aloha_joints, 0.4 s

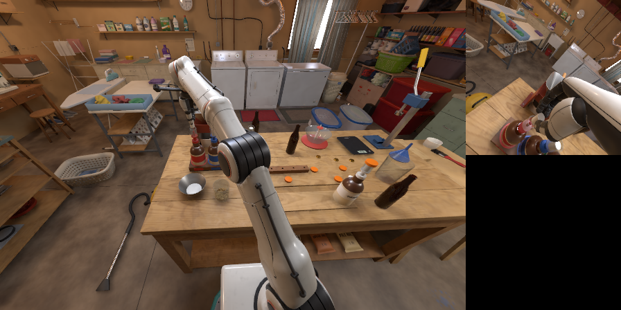R joints -27 39 43 -33 73 1, 778 336 344, 0 0 -100, 99 13 1, 15, tips 22 49 177, 34 85 178, 9 85 178, -14 59 86, -30 57 78. Torso joints 573. Base. Camera 26 154 747, 75 -4 -66, -5 -100 0
[-0.465, 0.684, 0.754, -0.576, 1.279, 0.016, 0.11, 0.022, 0.049, 0.177, 0.034, 0.085, 0.178, 0.009, 0.085, 0.178, -0.014, 0.059, 0.086, -0.030, 0.057, 0.078, 0.573, 0.000, 0.000, 0.000]

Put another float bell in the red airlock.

[-0.455, 0.653, 0.861, -0.527, 1.176, 0.063, 0.00, 0.022, 0.052, 0.176, 0.034, 0.083, 0.178, 0.009, 0.084, 0.177, -0.014, 0.059, 0.086, -0.030, 0.057, 0.078, 0.573, 0.000, 0.000, 0.000]
